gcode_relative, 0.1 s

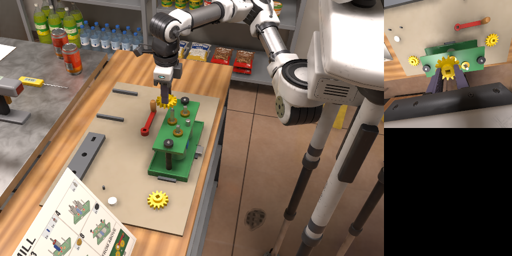R 620 -11 247, 1 1 -100, 6 -100 -1, 29. Base. Camera 372 836 938, 14 -72 -68, -98 -22 3

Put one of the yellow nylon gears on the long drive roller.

G91 G1 X-3.3 Y-3.0 Z-7.4 A0.0 B0.0 C0.0 S0.4
